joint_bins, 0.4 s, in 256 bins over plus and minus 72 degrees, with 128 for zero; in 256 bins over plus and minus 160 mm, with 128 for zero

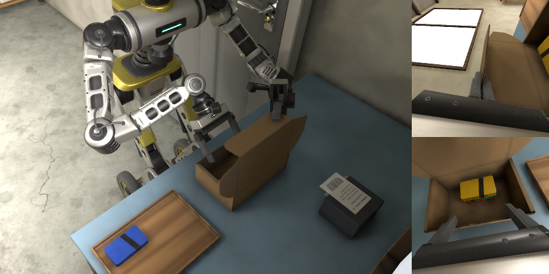R joints 60 31 -66 121 -150 96 69, 481 -80 77, 67 5 -74, 7 -100 -1, 110. L joints 37 21 -30 100 73 -27 -129, 573 9 212, 61 -78 12, 21 1 -98, 2. Torso joints 296. Base. Camera 979 -585 889, -51 44 -74, 63 78 2

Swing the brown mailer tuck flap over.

128 128 128 128 128 128 128 254 129 125 133 131 113 115 153 0 128 128 128 128
